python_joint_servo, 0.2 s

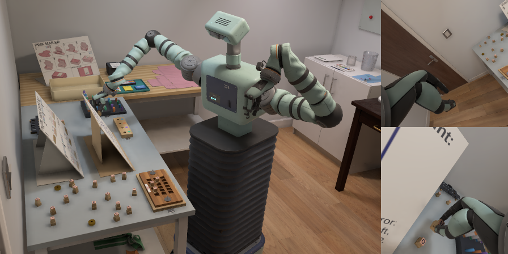R joints 70 112 -101 108 -143 41 -101, 380 -597 120, 0 -1 -100, 72 -70 1, 3, tips 12 27 105, 13 50 106, 6 37 57. L joints 46 94 12 107 -132 127 165, 399 400 472, 0 0 -100, -100 -1 0, 10, tips 13 -23 105, 13 -56 106, 6 -36 62. Torso joints 249. Base. Camera 1321 1081 970, -62 -65 -44, -74 67 5
right.servo_j([1.218, 1.956, -1.769, 1.880, -2.490, 0.713, -1.768])
right.gripper.move(0.003)
right.move_thumb(0.012, 0.027, 0.105)
right.move_index(0.013, 0.050, 0.106)
right.move_middle(0.006, 0.037, 0.057)
left.servo_j([0.800, 1.649, 0.203, 1.873, -2.304, 2.220, 2.879])
left.gripper.move(0.010)
left.move_thumb(0.013, -0.023, 0.105)
left.move_index(0.013, -0.056, 0.106)
left.move_middle(0.006, -0.036, 0.062)
torso.move(0.249)
base.move(0.000, 0.000, 0.000)

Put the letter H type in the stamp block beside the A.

right.servo_j([1.245, 2.033, -1.690, 2.076, -2.506, 0.890, -1.861])
right.gripper.move(0.000)
right.move_thumb(0.013, 0.035, 0.103)
right.move_index(0.014, 0.043, 0.104)
right.move_middle(0.006, 0.037, 0.056)
left.servo_j([0.807, 1.648, 0.193, 1.870, -2.305, 2.217, 2.880])
left.gripper.move(0.011)
left.move_index(0.013, -0.055, 0.106)
